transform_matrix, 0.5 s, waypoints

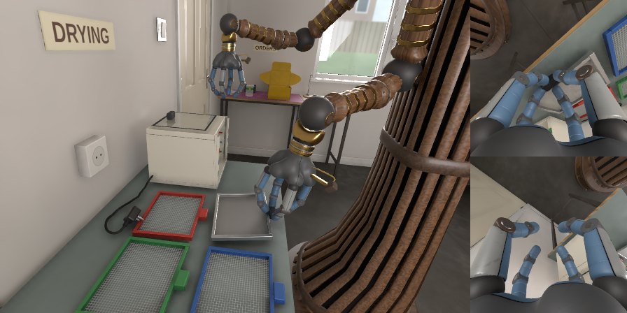R 652 -177 252, 0 0 -100, 0 100 0, 60, tips 0 -39 179, 40 0 179, 0 40 179, -40 0 179. L 348 375 41, 23 5 -97, -22 98 0, 33, tips 0 26 177, 12 0 175, -3 -26 177, -24 0 177. Base. Camera 332 1003 450, 20 -90 -39, -97 -24 6
right matrix: -1.000 0.000 -0.002 0.652 0.000 1.000 0.001 -0.177 0.002 0.001 -1.000 0.252; gripper: 0.060; thumb: 0.000 -0.039 0.179; index: 0.040 0.000 0.179; middle: 0.000 0.040 0.179; ring: -0.040 0.000 0.179
left matrix: -0.950 -0.216 0.225 0.348 -0.210 0.976 0.049 0.375 -0.230 -0.001 -0.973 0.041; gripper: 0.033; thumb: 0.000 0.026 0.177; index: 0.012 0.000 0.175; middle: -0.003 -0.026 0.177; ring: -0.024 0.000 0.177
base: 0.000 0.000 0.000

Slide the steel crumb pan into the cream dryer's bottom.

right matrix: -1.000 0.000 -0.002 0.653 0.000 1.000 0.001 -0.177 0.002 0.001 -1.000 0.252
left matrix: -0.934 -0.142 0.328 0.354 -0.132 0.990 0.054 0.282 -0.332 0.008 -0.943 0.057; gripper: 0.018; thumb: 0.000 -0.005 0.156; index: -0.026 0.000 0.144; middle: 0.001 0.019 0.144; ring: 0.015 0.000 0.146
